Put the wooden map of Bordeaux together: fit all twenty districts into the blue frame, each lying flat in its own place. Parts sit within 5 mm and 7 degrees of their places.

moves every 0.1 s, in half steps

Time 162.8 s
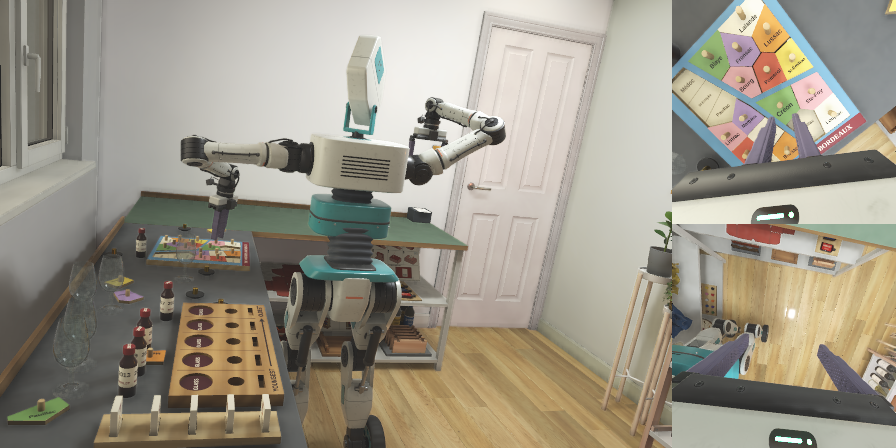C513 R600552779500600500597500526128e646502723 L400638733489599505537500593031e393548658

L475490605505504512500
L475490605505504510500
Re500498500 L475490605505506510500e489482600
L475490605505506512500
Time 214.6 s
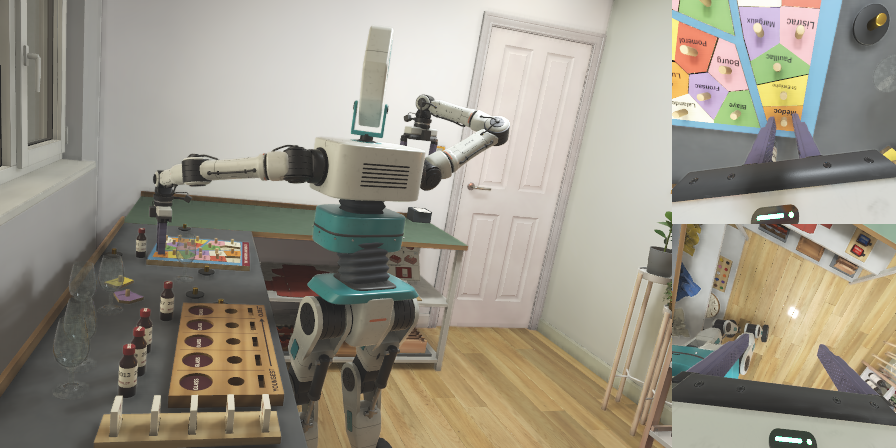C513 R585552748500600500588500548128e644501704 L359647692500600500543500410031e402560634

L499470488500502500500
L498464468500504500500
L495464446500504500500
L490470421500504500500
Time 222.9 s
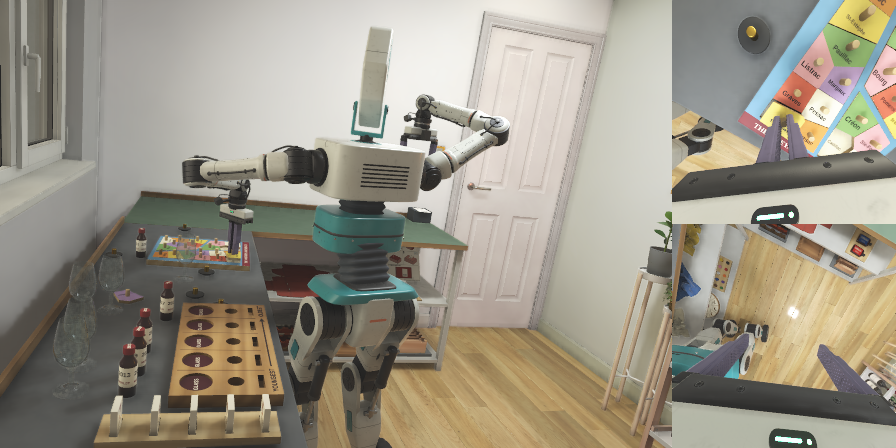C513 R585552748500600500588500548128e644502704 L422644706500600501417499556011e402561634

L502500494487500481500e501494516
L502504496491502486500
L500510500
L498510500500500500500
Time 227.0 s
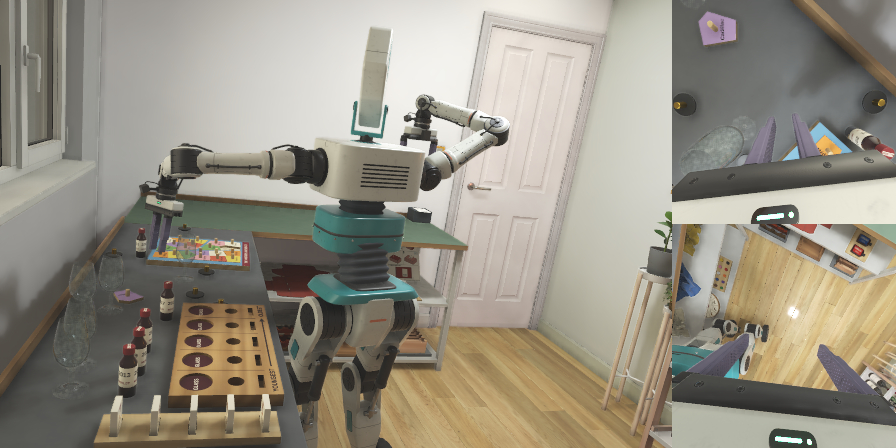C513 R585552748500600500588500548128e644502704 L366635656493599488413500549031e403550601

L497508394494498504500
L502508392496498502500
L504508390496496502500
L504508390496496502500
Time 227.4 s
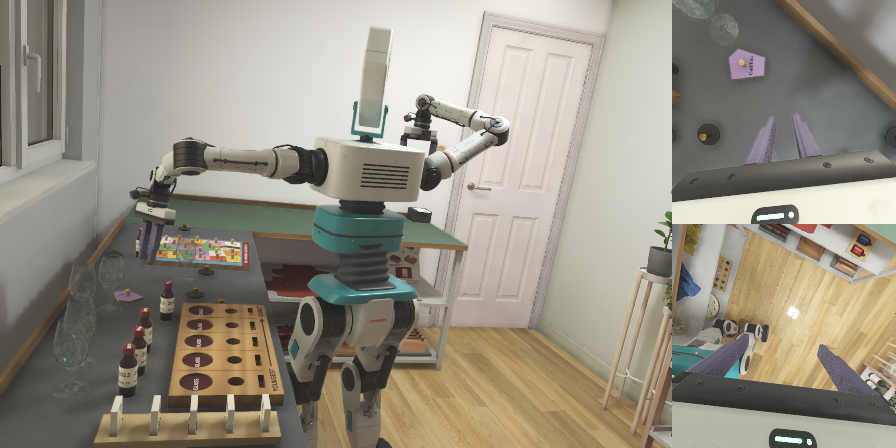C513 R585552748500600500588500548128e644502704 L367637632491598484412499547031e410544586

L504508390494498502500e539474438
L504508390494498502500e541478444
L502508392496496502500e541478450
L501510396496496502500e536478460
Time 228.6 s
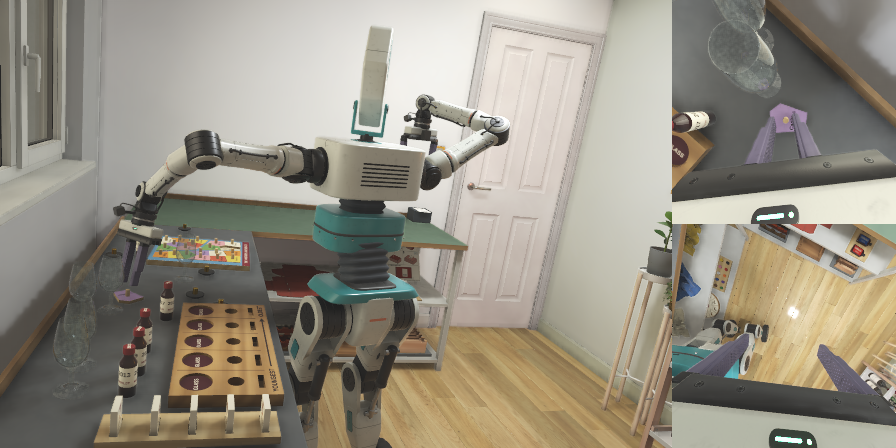C513 R585552748500600500588500548128e644501704 L368643597489597479410500544031e422536570

L496522500
L498530500
L500532502
L500524500
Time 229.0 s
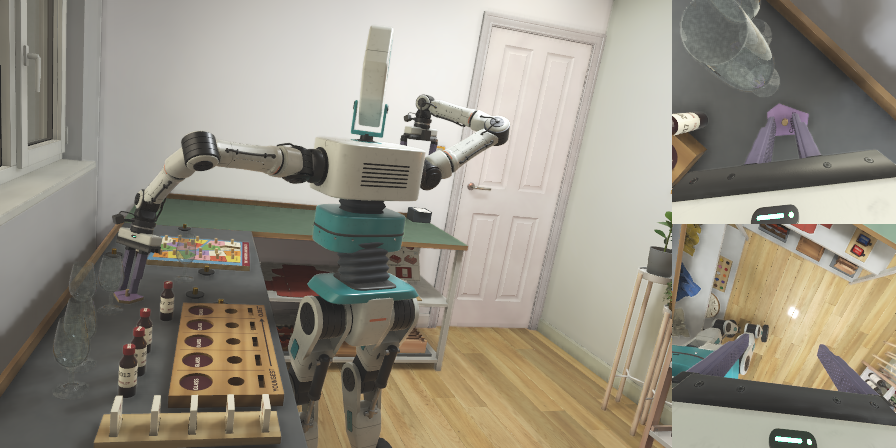C513 R585552748500600500588500548128e644501704 L367649597489597479410500544031e420538572

L498516500
hold
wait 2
L500500500500500500469
hold
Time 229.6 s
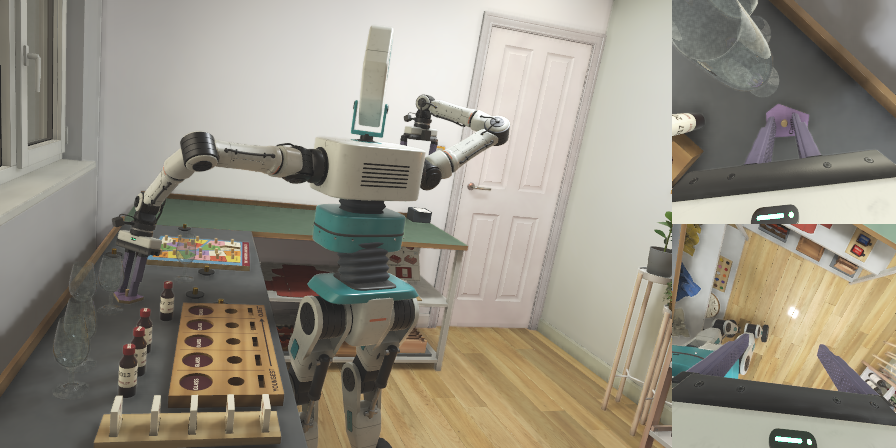C513 R585552748500600500588500548128e644501704 L367651597489597479410500544031e419538573

hold
hold
hold
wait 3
L500496502498502500500
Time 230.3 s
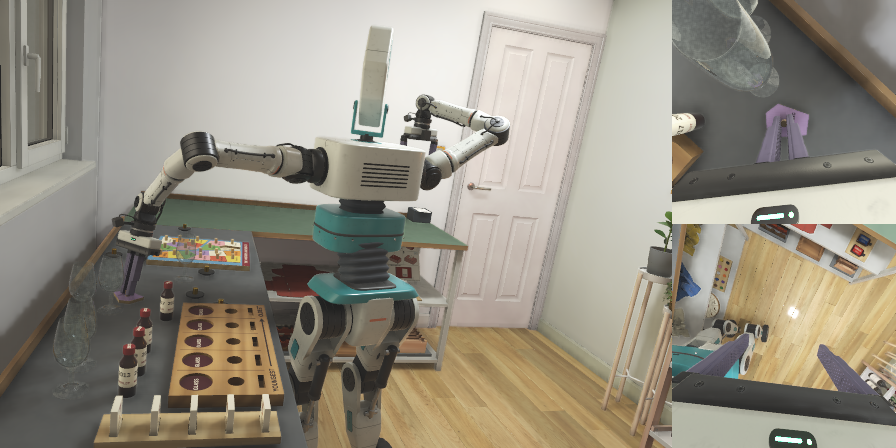C513 R585552748500600500588500548128e644501704 L367651597489597479410500544011e419538573

L500490502498506500500
L500474500500514500500
L500460500500522500500
L499450510500530500500
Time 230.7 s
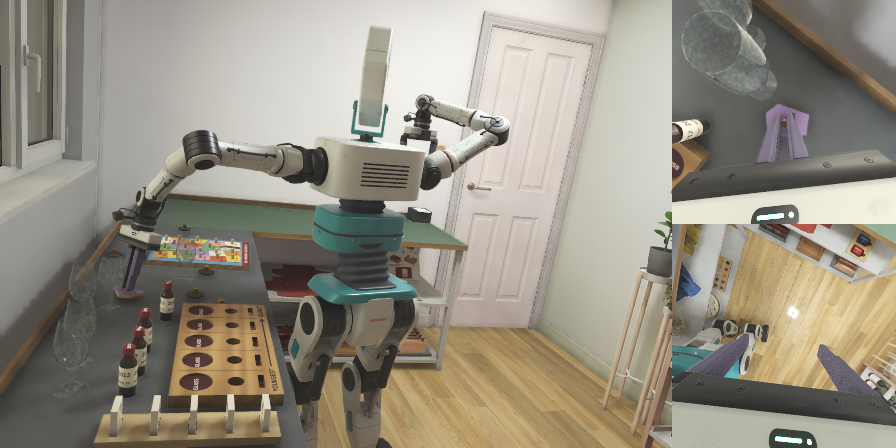C513 R585552748500600500588500548128e644501704 L367645597487597479415500553011e421536571

L497448526500534500500e521490481
L491458550500536500500e504504496
L486470575500538500500e485510513
L483478595500538500500e471514529
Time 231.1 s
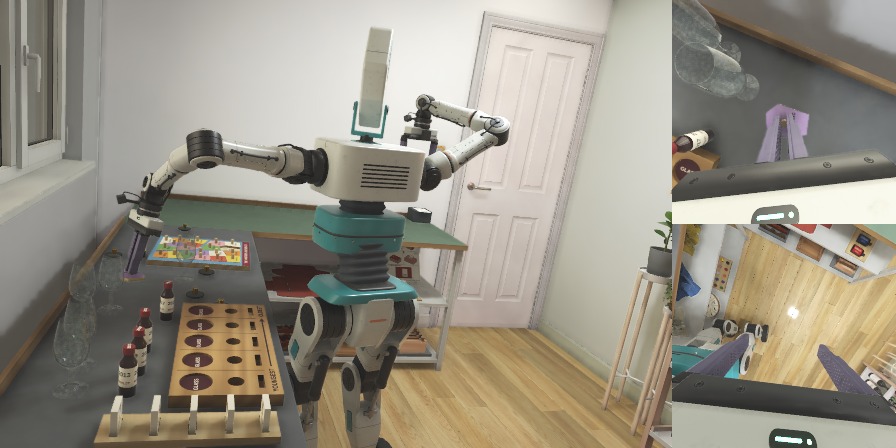C513 R585552748500600500588500548128e644501704 L365636608482597483433500574011e422536570

L483484605500536500500e464522536
L489486608500536500500
L499488606500538500500
L513494605502538500500
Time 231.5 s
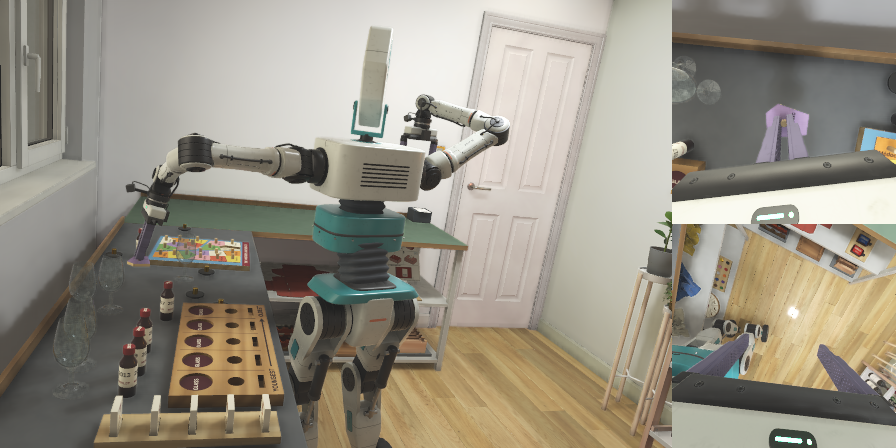C513 R585552748500600500588500548128e644501704 L363633631478597489456501590011e414541579

L523498605502538500500
L529500606500538500500
L531500606500536500500
L533500606500536500500
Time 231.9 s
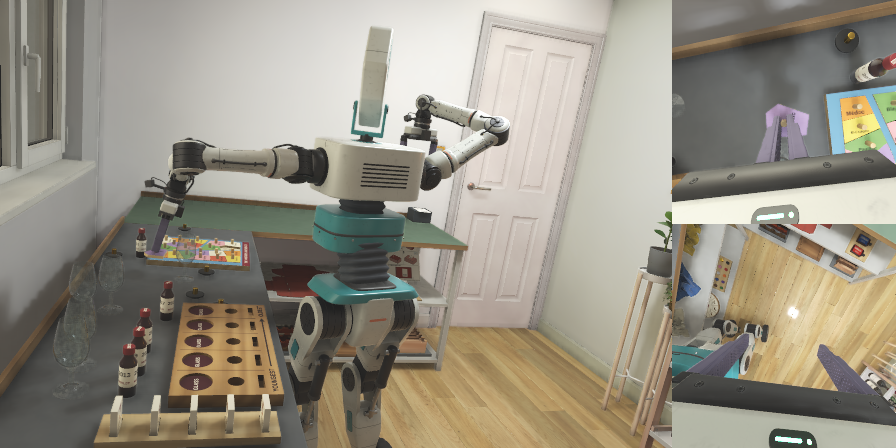C513 R585552748500600500588500548128e644501704 L369633654476597496483500599011e408545589

L533500604502538500500
L533500604502538500500
L533500604500538500500
L533500606500538500500
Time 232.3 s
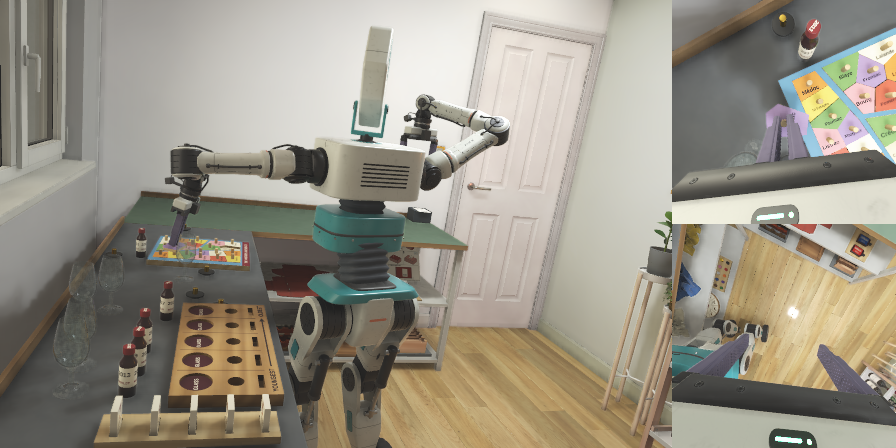C513 R585552748500600500588500548128e644501704 L376633677476597503512500599011e403551603

L533500606500536500500e486518575
L535500606502536500500e490514580
L535500604502538500500e494514580
L535502602500538500500e498512578
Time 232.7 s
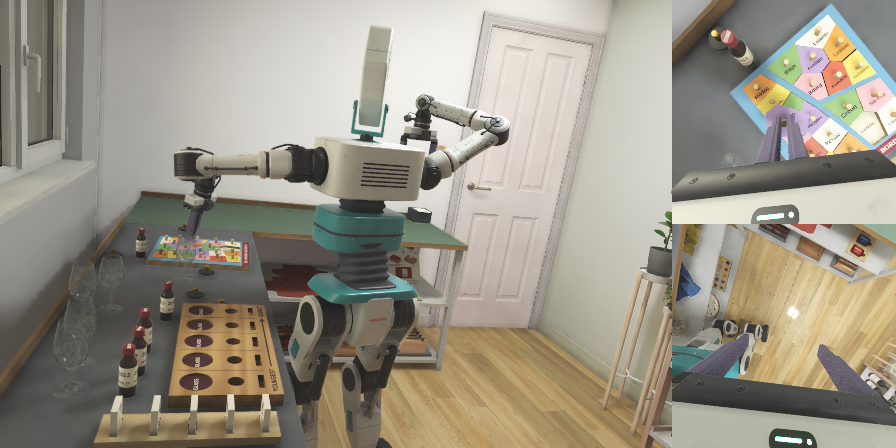C513 R585552748500600500588500548128e644501704 L383633700478597509540500592011e400555620

L539502600500538500500
L551506595502538500500
L562510587502536500500
L568514582500536500500
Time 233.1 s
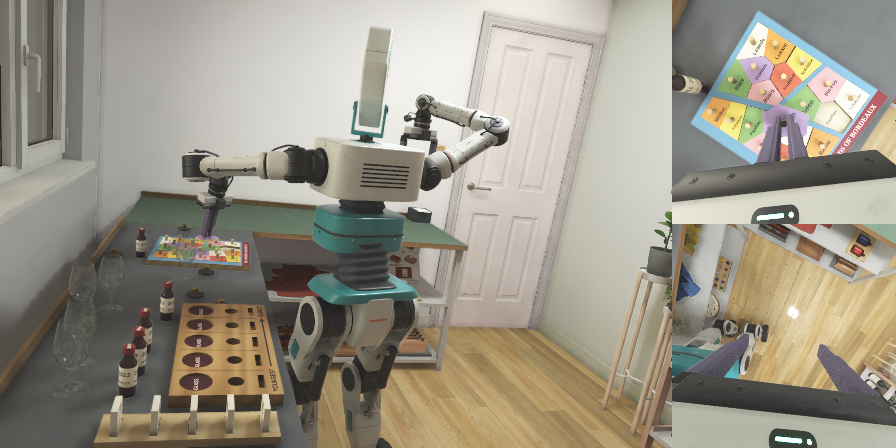C513 R585552748500600500588500548128e644501704 L394634721481597515564500577011e402557637

L572516578500538500500
L569520570502538500500
L557524557502536500500
L538530538500532500500
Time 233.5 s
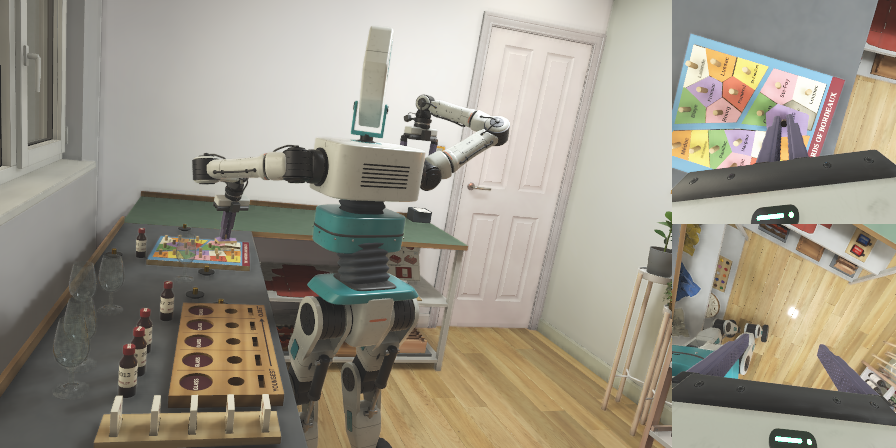C513 R585552748500600500588500548128e644501704 L408639736486597520583500556011e406561650

L521530521500526500500
L510522508502518500500
L502512500
L500504498500502500500
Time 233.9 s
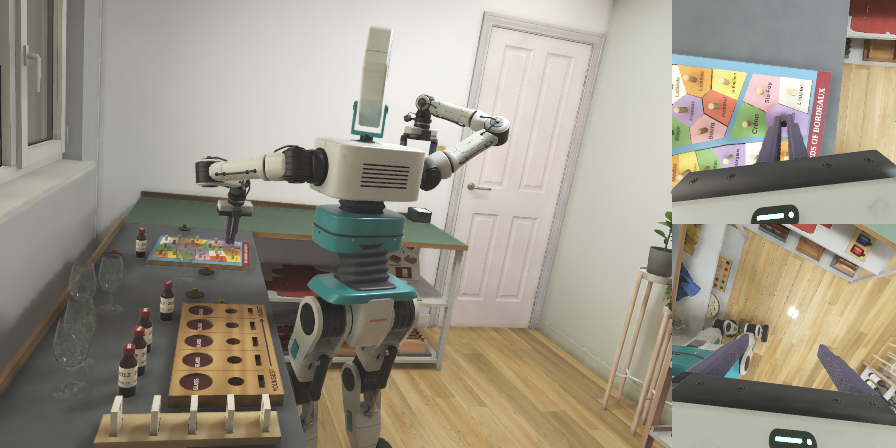C513 R585552748500600500588500548128e644501704 L411643739489597522590500544011e407563652

hold
hold
hold
hold
L498500502490500492500
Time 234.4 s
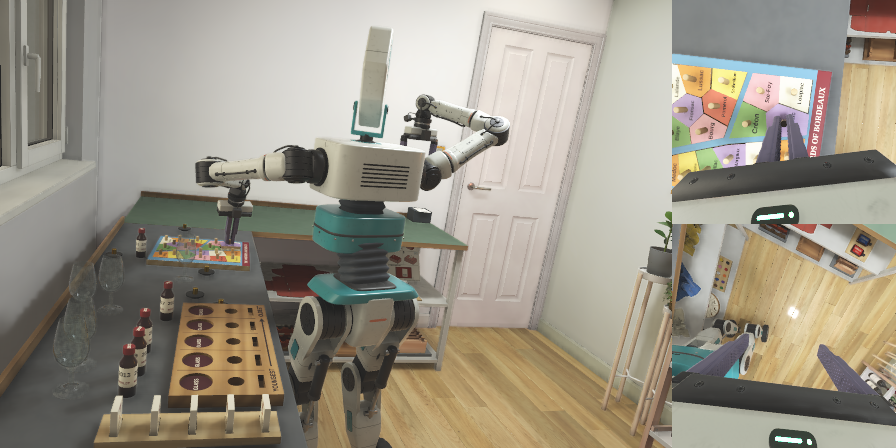C513 R585552748500600500588500548128e644501704 L411644739490597520590500544011e407563652

L500502502483502483500
L502506502487502487500
L500512502
L498508502
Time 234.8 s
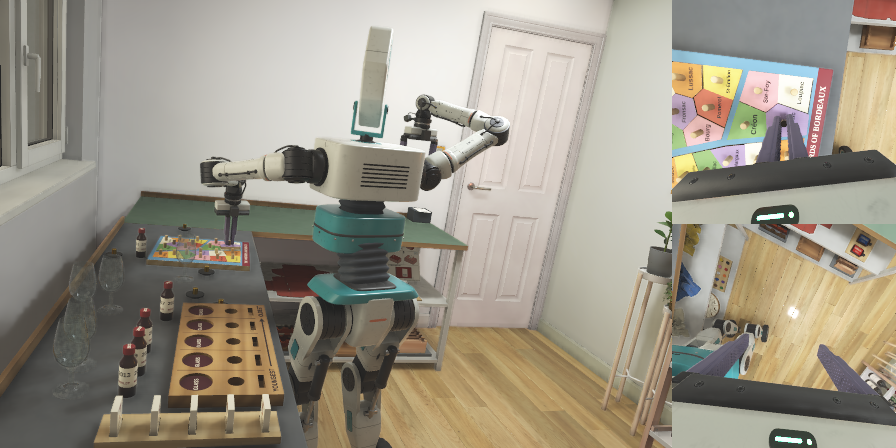C513 R585552748500600500588500548128e644501704 L411645739497599513590497543011e410563657

L496504504
L496504504504500504500
L498504502510500508500
L498506500512498509500
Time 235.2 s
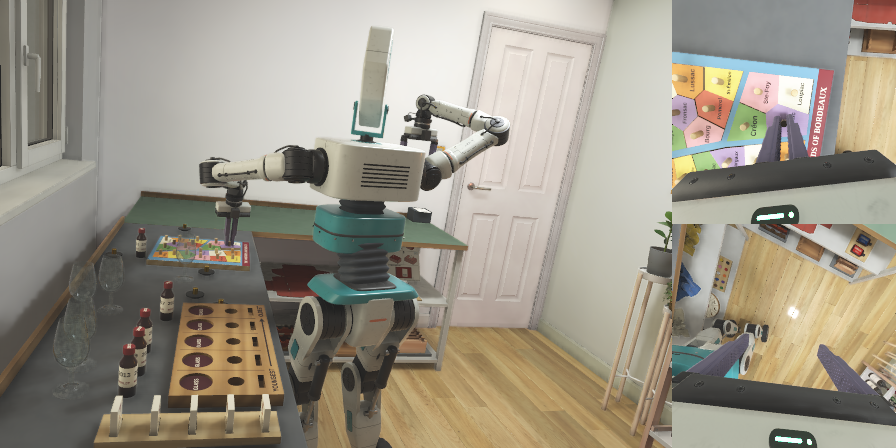C513 R585552748500600500588500548128e644501704 L411646740493598517590499543011e409564656

L498508500512500509500
L500508500
L500506500
L500504500
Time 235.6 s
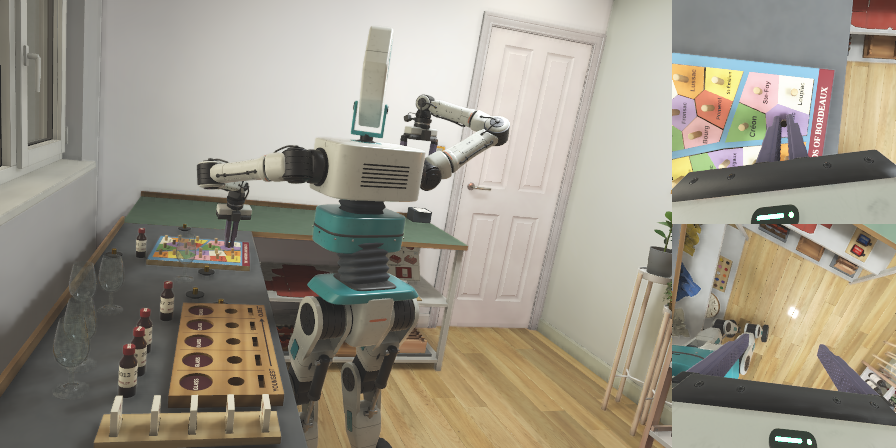C513 R585552748500600500588500548128e644501704 L411647740490597521590500543011e408565653

hold
hold
L500502500500500500520
hold
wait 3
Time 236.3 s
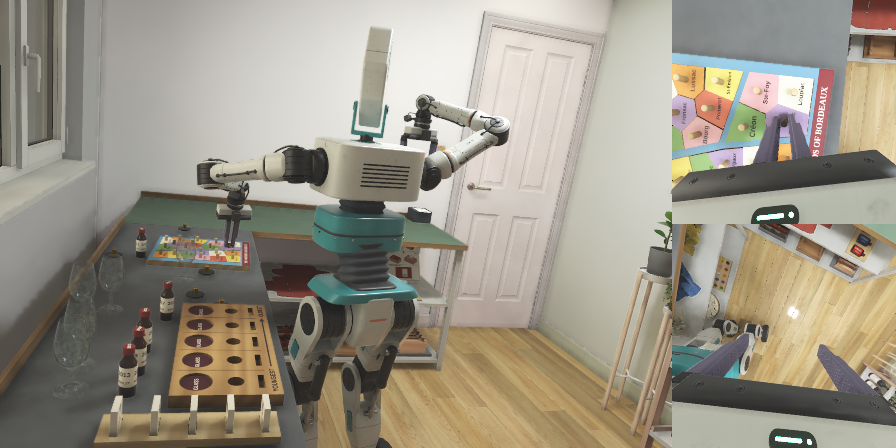C513 R585552748500600500588500548128e644501704 L411648740490597521590500543027e408565653

hold
hold
hold
L500496500
L500490498
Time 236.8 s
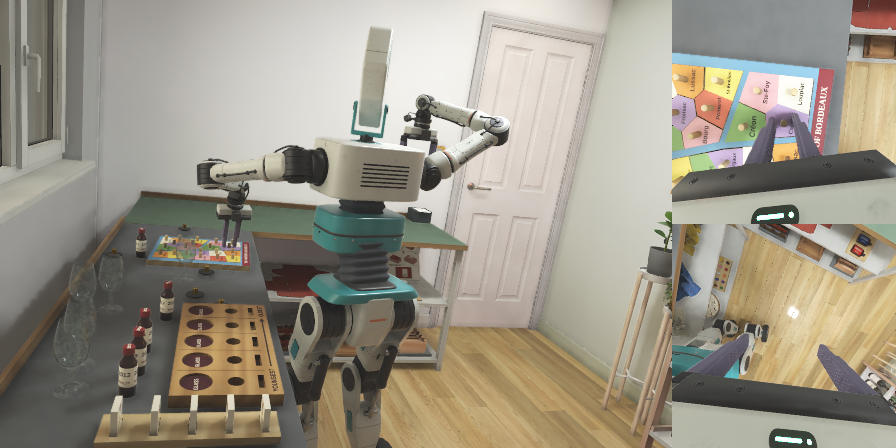C513 R585552748500600500588500548128e644501704 L411647740490597521590500543031e408565653

L500476496496498498500
L501464488494500496500
L504456468492500496500
L507454444490500495500
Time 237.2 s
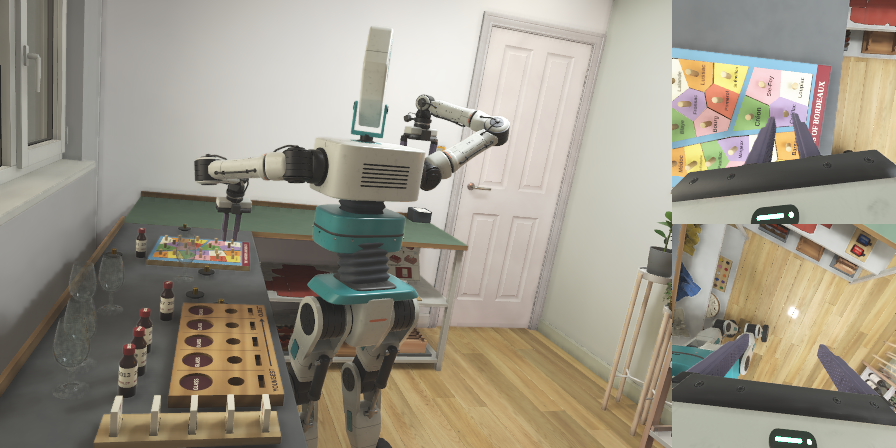C513 R585552748500600500588500548128e644501704 L412639734493598516590500543031e407561651

L512454423490500495500
L513458407488500495500
L513460401488500495500
L513462399488500495500
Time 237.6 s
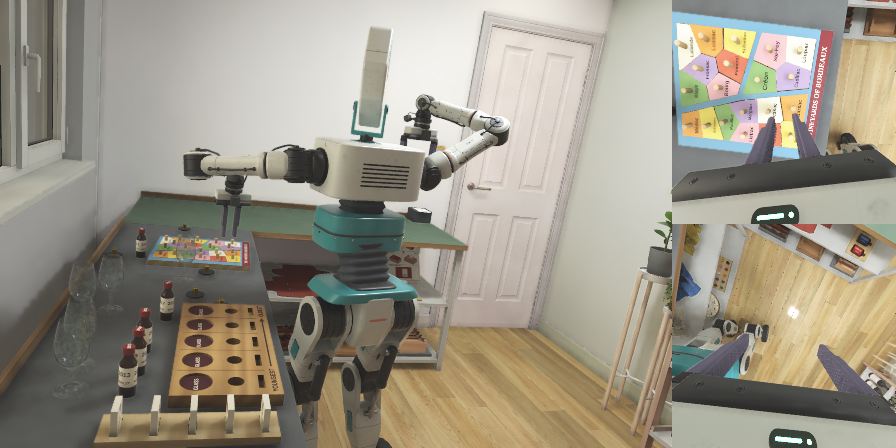C513 R585552748500600500588500548128e644501704 L414630714496599509590500543031e402556637

L515462399488500495500
L515462401488500493500
L512466413490500493500
L510472428490500495500
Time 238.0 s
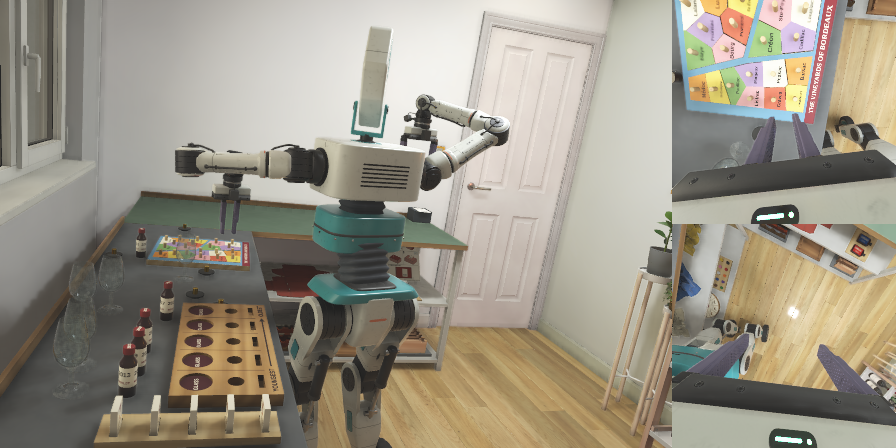C513 R585552748500600500588500548128e644501704 L417622694499600503590500543031e400552621

L506484454
L503492478
L501498490
hold
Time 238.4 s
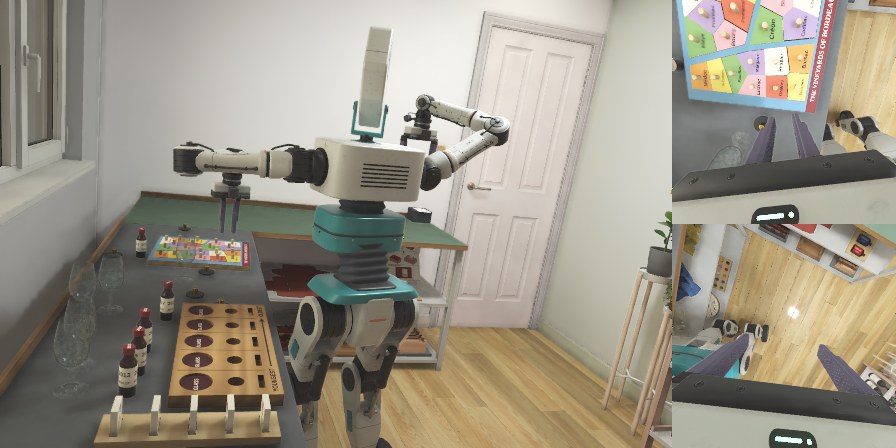C513 R585552748500600500588500548128e644501704 L418620690500600501590500543031e400550616

hold
hold
hold
hold
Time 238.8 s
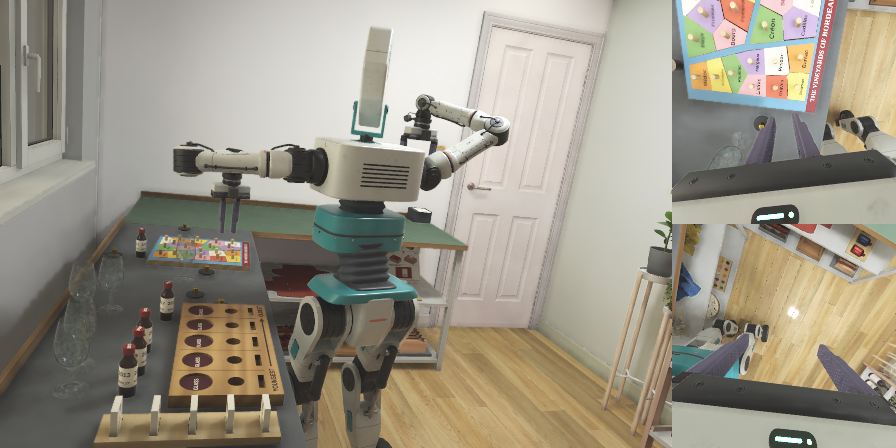C513 R585552748500600500588500548128e644501704 L418620690500600500590500543031e400550616

hold
hold
hold
hold
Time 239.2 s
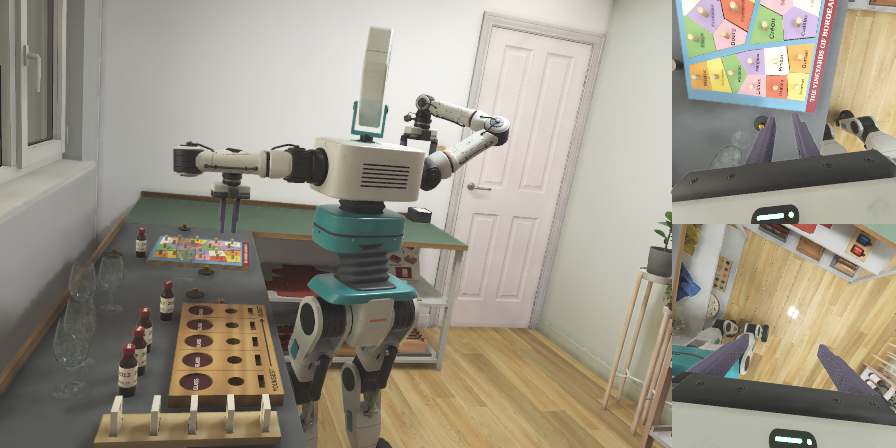C513 R585552748500600500588500548128e644501704 L418620690500600500590500543031e400550616

done
